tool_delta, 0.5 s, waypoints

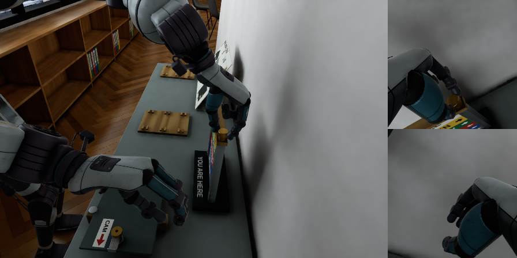R -21 388 273, 63 76 -17, 73 -65 -20, 29, tips 21 33 153, 30 83 154, 6 83 155. L 100 356 500, -1 100 0, -100 -1 3, 3, tips 10 -42 153, 34 -76 156, 9 -56 87. Base. Camera 663, 4 58 81, 100 -7 0

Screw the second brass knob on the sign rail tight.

R501499500500500500499t500500500i500500500 L499500501500499501498t492500500i508501499m500500499 B500500500
